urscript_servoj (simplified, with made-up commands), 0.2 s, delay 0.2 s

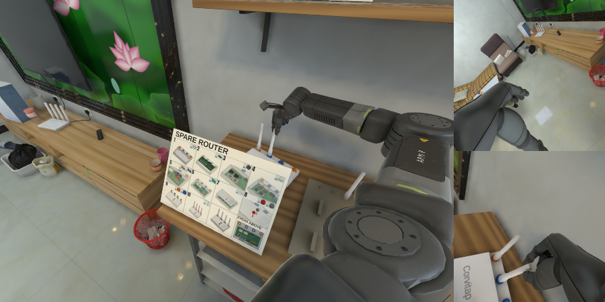R joints 67 88 -73 85 61 -53 48, 442 -643 180, 2 -2 -100, 77 -64 3, 0, tips 11 36 124, 20 56 126, 7 45 69, -10 42 61, -22 41 55. L joints 55 111 -19 125 101 -81 36, 296 417 426, 0 0 -100, -98 -17 0, 96, tips 15 12 123, 21 -106 124, 4 -106 125, -13 -107 122, -28 -104 102. Torso joints 320. Base. Head -39 40. Camera 66 -55 640, 58 -48 -66, -63 -77 1
right: servoj([1.1741, 1.5277, -1.2817, 1.4847, 1.0729, -0.9298, 0.8371])
right: rq_move(255)
right: set_thumb([0.011, 0.036, 0.124])
right: set_index([0.020, 0.056, 0.126])
right: set_middle([0.007, 0.045, 0.069])
right: set_ring([-0.010, 0.042, 0.061])
right: set_little([-0.022, 0.041, 0.055])
left: servoj([0.9615, 1.9411, -0.3290, 2.1809, 1.7654, -1.4103, 0.6227])
left: rq_move(0)
left: set_thumb([0.015, 0.012, 0.123])
left: set_index([0.021, -0.106, 0.124])
left: set_middle([0.004, -0.106, 0.125])
left: set_ring([-0.013, -0.107, 0.122])
left: set_little([-0.028, -0.104, 0.102])
set_torso([0.320])
set_base([0.000, 0.000, 0.0000])
set_head([-0.6864, 0.7004])

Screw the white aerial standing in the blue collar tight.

right: servoj([1.1736, 1.5280, -1.2822, 1.4855, 1.0723, -0.9304, 0.8381])
right: rq_move(239)
right: set_thumb([0.011, 0.030, 0.124])
right: set_index([0.020, 0.060, 0.126])
